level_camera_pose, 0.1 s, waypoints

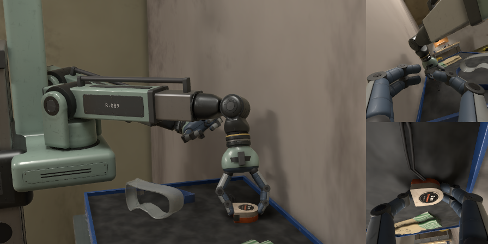R 140 476 1096, 6 92 -38, 100 -6 1, 49, tips 0 -33 145, 12 33 146, -12 35 147. L 59 344 1355, 24 -18 -95, -83 48 -30, 21, tips 0 20 130, 12 -18 131, -12 -18 130. Camera 497, 0 23 97, 100 1 0
R535619524506592462600494501049t500500500i500500500m500500500 L515586589524482405417548470021t500500500i500500500m500500500

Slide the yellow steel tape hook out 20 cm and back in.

R535619524506592462600493501054t500496500i500503500m500503500 L515586589523480405417547470021t500501500m500501499
